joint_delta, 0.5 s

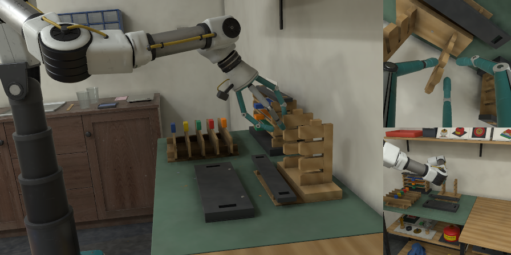R joints 49 39 -46 76 -138 63 115, 755 -258 950, 57 0 -82, 0 100 0, 38, tips 0 -25 200, 22 13 200, -22 13 200. Torso joints 495. Base. Camera 476 -1205 1215, 4 97 -26, 99 -7 -8

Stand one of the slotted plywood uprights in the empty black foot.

R504456497396496441455501t500500500i500500500m500500500 B500500500
